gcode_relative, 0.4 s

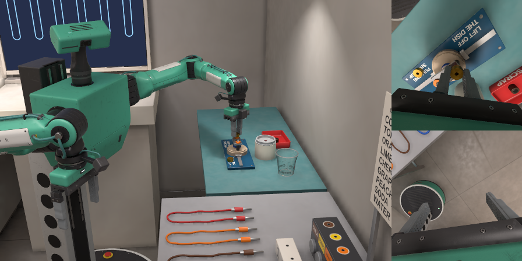R 424 -549 256, 0 0 -100, 0 -100 0, 110. L 515 391 90, 0 0 -100, 42 91 0, 23. Base. Camera 1022 -1252 812, -36 85 -38, 92 38 -2

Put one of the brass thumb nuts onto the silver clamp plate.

T2 G91 G1 X-0.1 Y-0.1 Z-1.0 A0.0 B0.0 C28.7 S38.2
